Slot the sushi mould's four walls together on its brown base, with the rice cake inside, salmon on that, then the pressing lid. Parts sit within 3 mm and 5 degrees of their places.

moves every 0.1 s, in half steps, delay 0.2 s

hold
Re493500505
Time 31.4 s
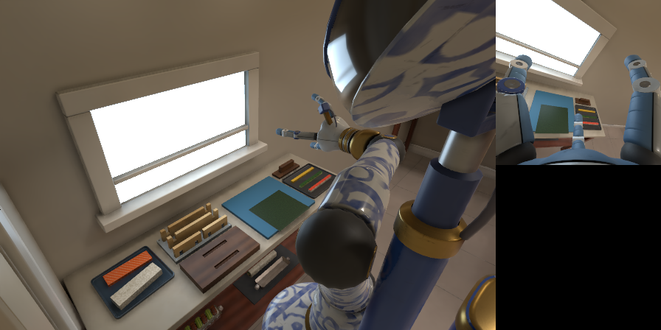C533 R538584429447513584585502553142t500418647i571541647m429541647e526572309

Re481502513
hold
hold
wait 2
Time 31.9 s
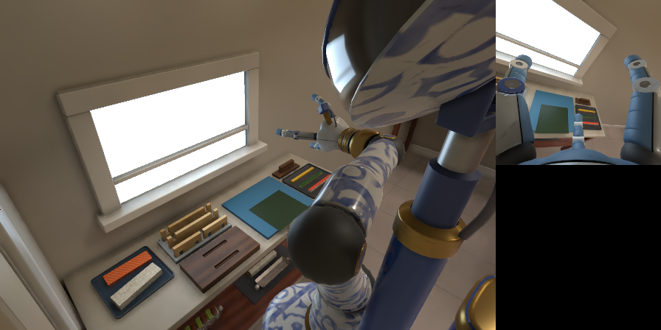C533 R538584429447513584585502553142t500418647i571541647m429541647e524572310

hold
B502503500
B508514500
B515527500
B520536500
B520536500
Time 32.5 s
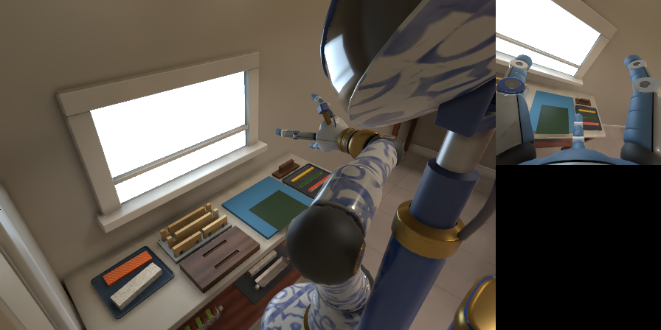C533 R534584429447513584585502553142t500418647i571541647m429541647e517572309

B516528500
B508513501
hold
hold
hold
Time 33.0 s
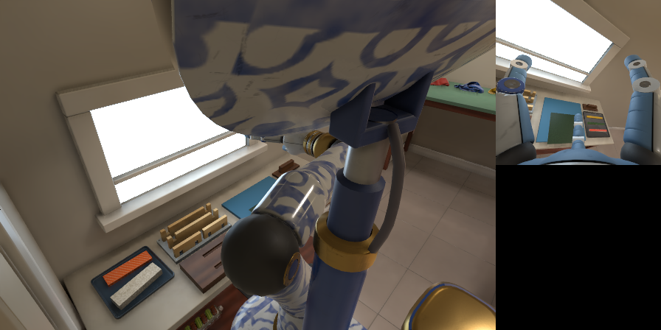C533 R517584426447513584585501553142t500418647i571541647m429541647e503572307

hold
hold
hold
hold
R497502500t500502500i499499500m501499500
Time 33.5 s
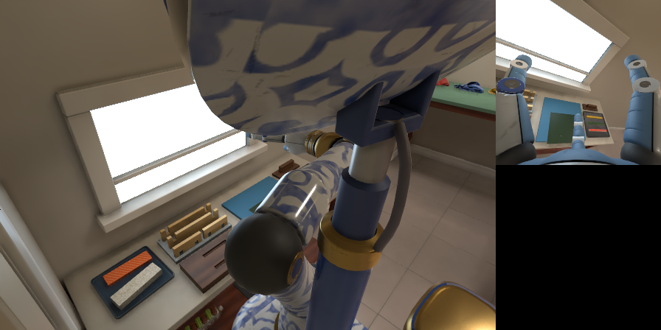C533 R518584426447513584585502553142t500418647i571541647m429541647e504572307

R494504500497498500500t500507500i494497500m506497500
R484512497494494500500t500512500i490494500m510494500
R474520497490492499500t500511500i490495500m510495500
R463530495486488498500t500509500i491495500m509495500
R451538493483484499500t500506500i491495500m509495500
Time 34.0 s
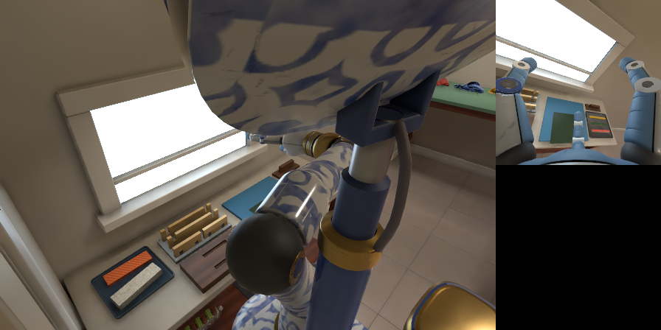C533 R515586426445515582583503555129t500427647i563536647m437536647e504572307

R445542491480482499500t500505500i491494500m509494500
R442544491479480498500t500505500i491495500m509495500e506494508
R444544489479480498500t500506500i491495500m509495500e498494514
R444544489479482498500t500507500i491495500m509495500e497494516
R442546488477482496500t500508500i490494500m510494500e504490514
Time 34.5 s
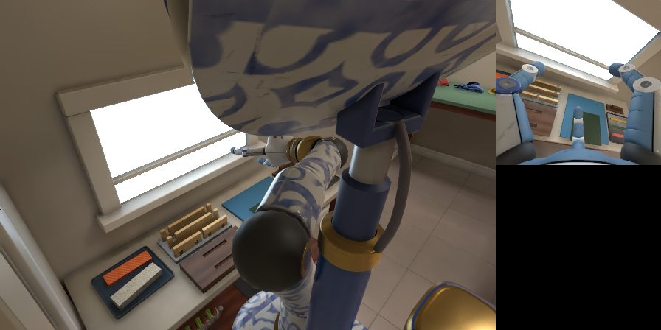C533 R499599423432531567573514567100t500438647i549528647m451528647e506571309

R442546485477482496500t500508500i491494500m509494500e501490517
R445544485479482498500t500508500i496498500m504498500e502490520
R445544485479482498500t500508500i496498500m504498500e509488521
R445544485477484496500t500508500e523486519
R443544484478484495500t500502499i494497499m506497499e530482523
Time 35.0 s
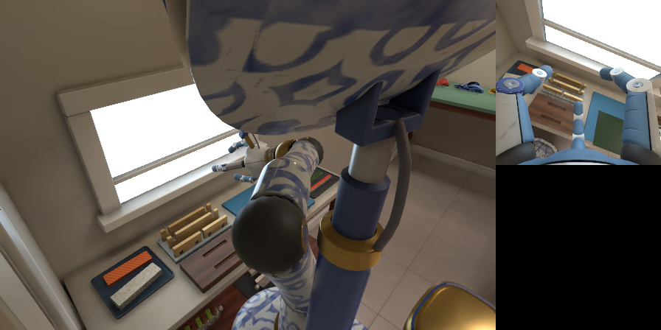C533 R483612419424546546561527574077t500450647i539522647m461522647e507568313

R445544482478482495500t500512498i482490495m518490495e527482530
R445546482478484495500t500501500i499499500m501499500
R443544481478484495500t500502501i504502501m496502501
R444544479477484493500t500498501
R447546479477484493500
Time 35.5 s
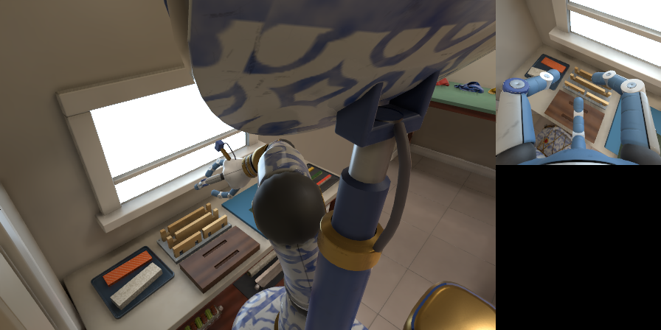C533 R468624414421556526552539576056t500459646i529517645m471517645e512565319

R446546478478484495500
R444546476477484493500
R444548476478484492500
R447558476478486492500
R447570476478486492500
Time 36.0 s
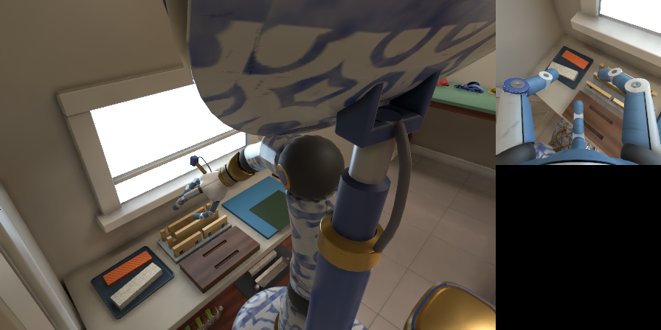C533 R451639406424565497543554572068t500458647i536521647m464521647e525559342

R445578475480484493500
R444582474480486493500
R444576471479486490500
R444566471479486490500
R445556472479486490500
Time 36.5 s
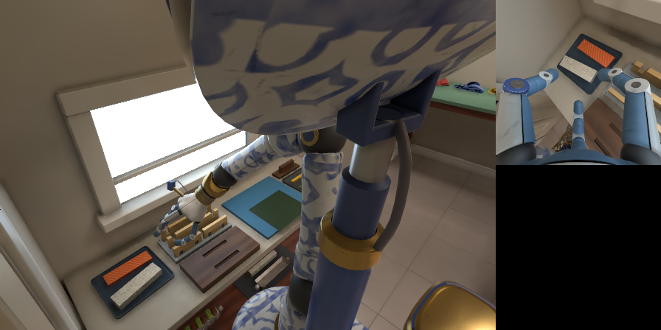C533 R435660398431567472537566565068t500458647i536521647m464521647e534569382

R445550469481486489500
R445548466479486488500
R446546468481486489500
R448544469482486490500
R450542469482486490500
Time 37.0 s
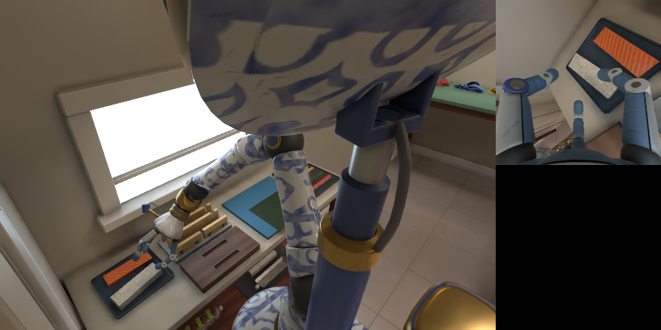C533 R421674390442566452536574557068t500458647i536521647m464521647e520581397

R459534474484490491500
R471526481490492494500
R483514489494496498500
R492506494
R497500497500500500500
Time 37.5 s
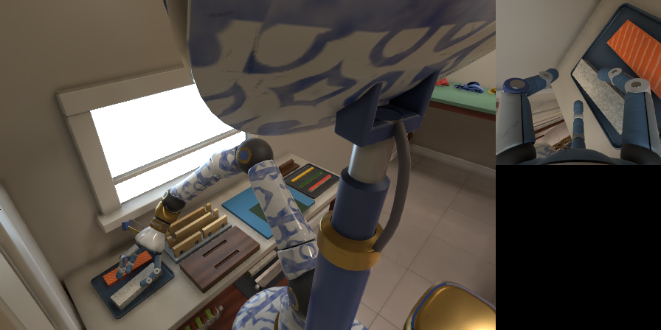C533 R410683382453562437536579550068t500458647i536521647m464521647e503595404

hold
hold
hold
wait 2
R506508502
R509518505500498500500
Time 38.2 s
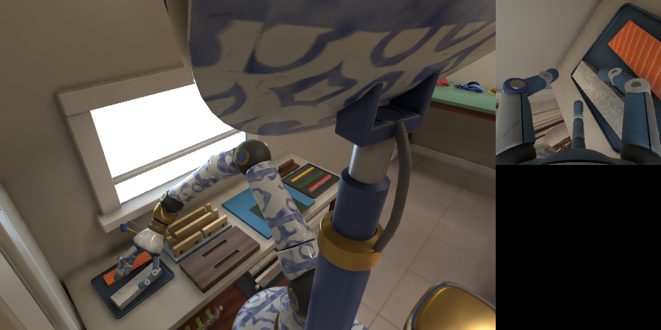C533 R410684382453562436536579550068t500458647i536521647m464521647e501596404

R506522505
R502524501
R501524498
R500524500e500518513
R500518500
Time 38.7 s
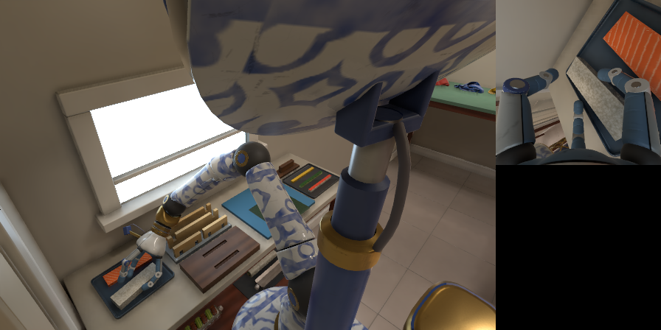C533 R411688383454562436536579550068t500458647i536521647m464521647e501599406

R500510500t500503500i497498500m503498500
R500504500t500509500i492495500m508495500
R502504501t500513500i489494500m511494500
Rt500509500i493496500m507496500
R502502501t500504499i495497499m505497499
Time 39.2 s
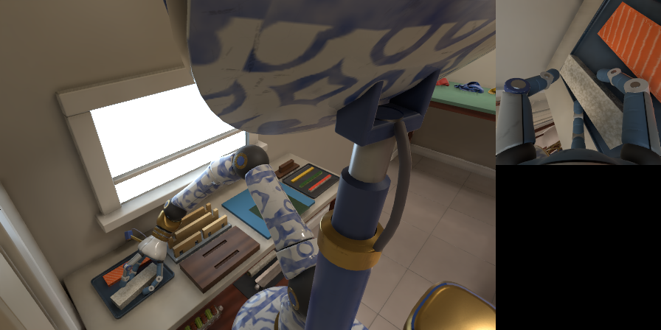C533 R411693383454562436536579550058t500463647i532518647m468518647e501602408

R502504501t500503499i497498499
R502504501i496498499m503498499
R503504503t500504500i495498499m504498499
Rt500501500i497500500m502500500
R502502501t500501500i496499499m503499499
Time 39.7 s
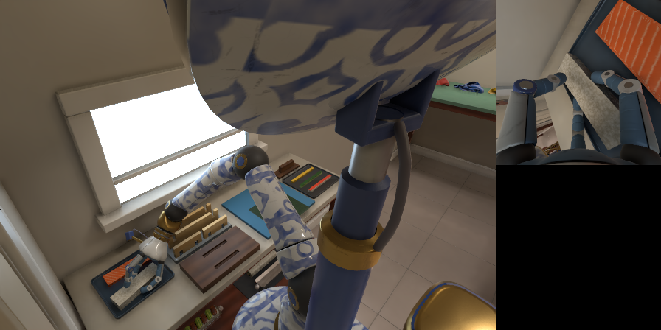C533 R411694383454562436536579550044t500471646i527515647m473514646e501603408

Rt500502500i495499499m504499499
Rt500501500i497500499m502500500
Rt500502500i496499499m504499500
Rt500499500i498501500m501501500
Rm502501500
Ri497501500
hold
Ri496501500
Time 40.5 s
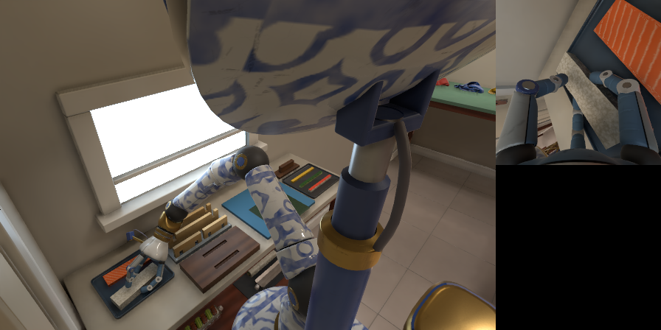C533 R412694383454562436536579550040t500473646i525514647m475514647e501603408

Rm503501500
Ri496501499
Ri495501499
hold
Rm503501499
Ri495501499
R500498500m504501499
R500494500
R500482500
R500468500
R502452501i495499498m503499499
R503442500i496498498
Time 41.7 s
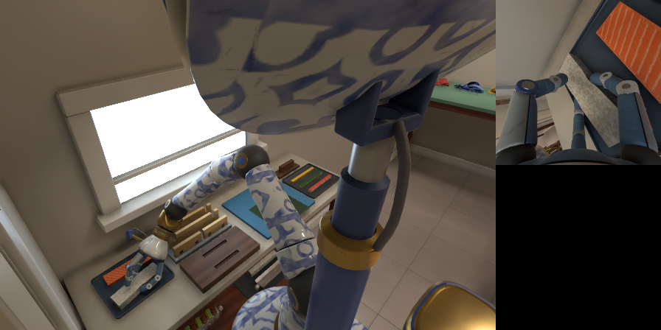C533 R411690383454562436536579550040t500473646i524516647m476516647e501600407

R510438503i496497498m504498499
R521440510500502500500m504497499
R543450520500504500500
R569464530498506499500i496497499
R587478539498506499500m504497498
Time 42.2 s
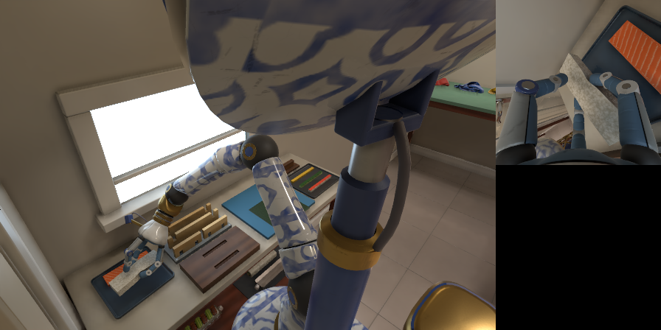C533 R417675386453562437537578550040t500473646i524515646m476515647e509589402

R596490541499506502500
R599498544500506500500e569480495
R600500545498506499500m504498499
R600500545498506499500
R600500545500508500500
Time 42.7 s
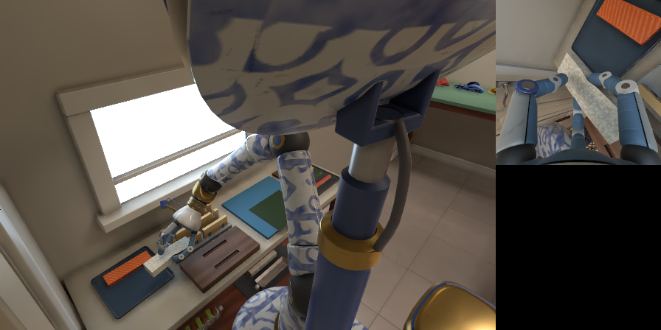C533 R440672396449562440540579547038t500473646i524514647m476513646e524582400

R599506544500508500500
R597518543498506499500
R581532537498504499500
R562544529500504500500
R538540517i497499498m505499498
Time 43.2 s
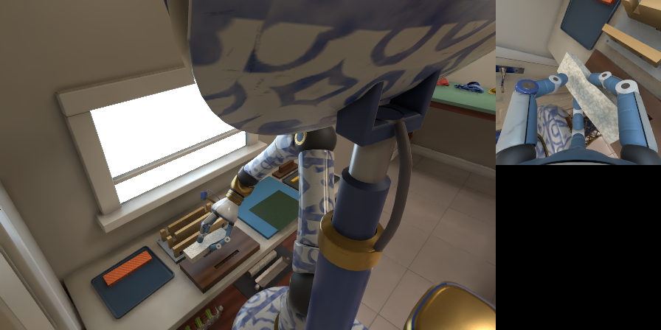C533 R467675408444561444543579543038t500473646i524513647m476513647e539580397

R518524507e514516514
R505512504
R502504501m504499499
hold
Ri496498499
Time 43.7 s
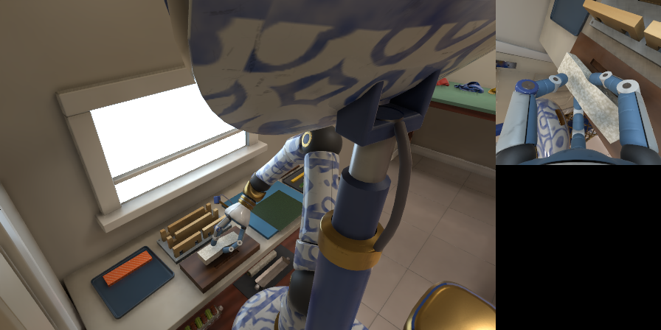C533 R474682411443561445544579543038t500473646i524514646m477514646e544584402

hold
Ri496498500
hold
hold
Rm503499499
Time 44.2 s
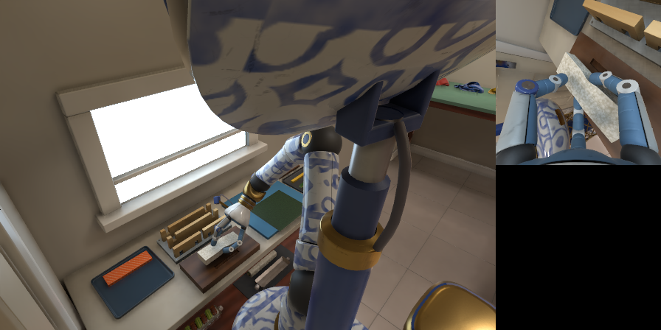C533 R474682411443561445544579543039t500473646i524514647m477514646e544584402

hold
hold
Ri495499498
hold
hold
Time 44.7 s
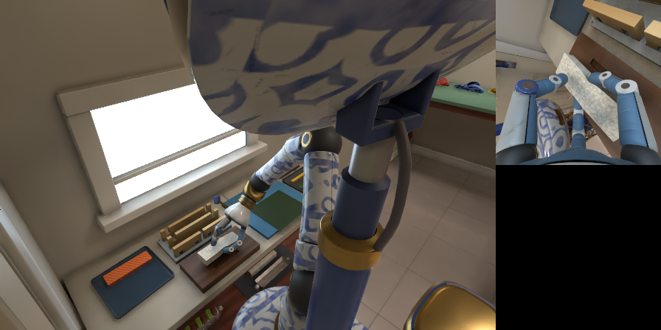C533 R474682411443561445544579543039t500473646i524514647m476514646e544584402

hold
hold
hold
Ri497499499
hold
Rm503498499
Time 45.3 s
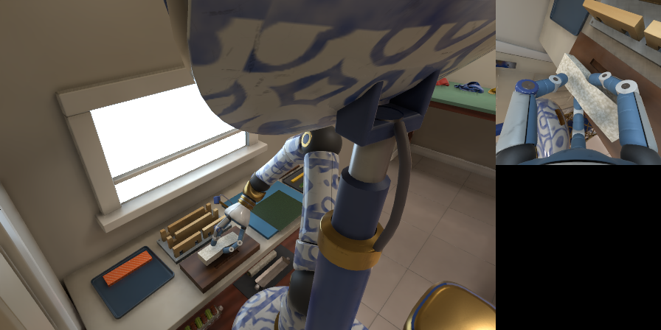C533 R474682411443561445544579543038t500473646i523514646m476514647e544584402

hold
Ri497498499
hold
Rm504499499
hold
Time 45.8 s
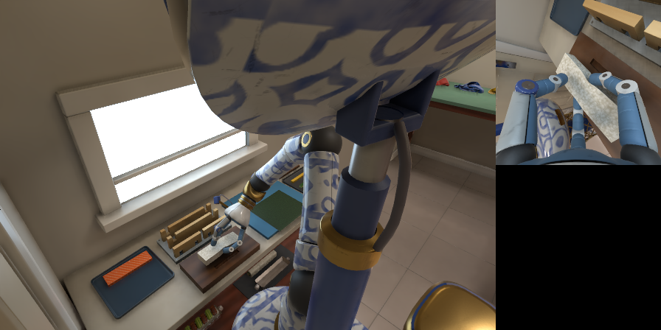C533 R474682411443561445544579543039t500473646i524514646m476513647e544584402

hold
hold
hold
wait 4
R500502500i497499499
R500506500
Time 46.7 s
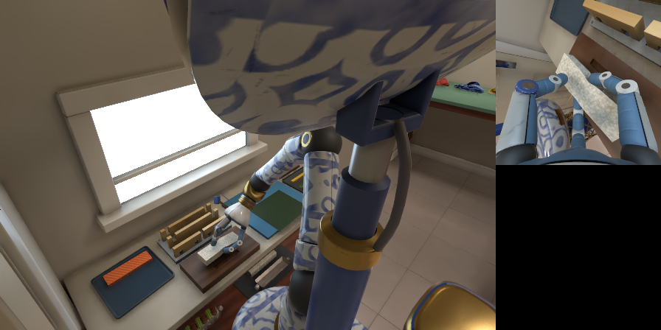C533 R474682411443561445544579543039t500473646i524514646m476514647e544584402

R500510500
R500512500
R500514500m505498499
R502514501
R502514501
